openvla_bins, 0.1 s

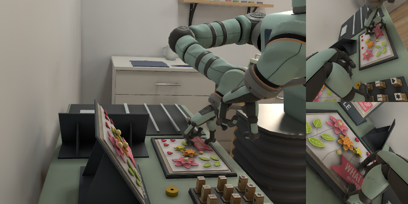R 127 119 904, -6 96 27, -97 1 -25, 19, tips 13 17 91, 14 60 92, 6 37 55. L 157 64 633, -6 96 26, 61 24 -76, 25, tips 13 -13 91, 13 -65 92, 6 -36 63. Base. Camera 1152, 5 -96 -26

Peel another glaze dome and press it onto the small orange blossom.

128 128 128 128 128 128 54 128 127 128 128 128 128 128 128 129 128 128 128 128 128 128 81 128 128 128 128 128 128 128 128 128 128 128 128
